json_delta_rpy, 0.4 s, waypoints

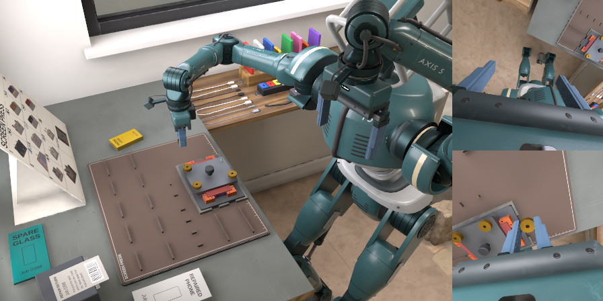R 403 -379 93, 0 -1 -100, -34 -94 1, 23. L 348 177 436, 0 0 -100, 0 -100 0, 110. Base. Camera 879 600 936, -42 -65 -64, -83 55 -2

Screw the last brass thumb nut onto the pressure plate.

{"right": {"position": {"x": -58.9, "y": 83.5, "z": -3.2}, "rotation": {"roll": 0.3, "pitch": 0.4, "yaw": 43.5}, "grip": 0.17}, "left": {"position": {"x": -0.1, "y": 0.0, "z": 0.0}}, "base": {"forward": 0.1, "left": 0.0, "turn_left": 0.0}}
